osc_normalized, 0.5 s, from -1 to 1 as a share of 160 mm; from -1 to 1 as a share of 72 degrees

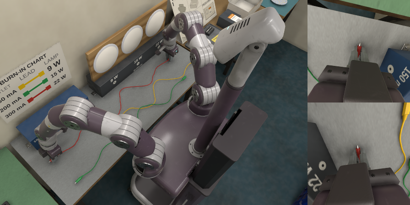R 431 -437 14, 0 -18 -98, -100 0 0, 12. L 428 425 14, 0 18 -98, 100 0 0, 12. Base. Camera -132 469 1118, 32 -45 -84, -76 -65 6

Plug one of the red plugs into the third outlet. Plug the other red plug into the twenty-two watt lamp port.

[0.085, -0.008, 0.112, 0.000, 0.002, 0.282, 1.00, 0.063, -0.268, 0.233, 0.003, -0.001, -0.254, 1.00, 0.000, 0.000, 0.000]
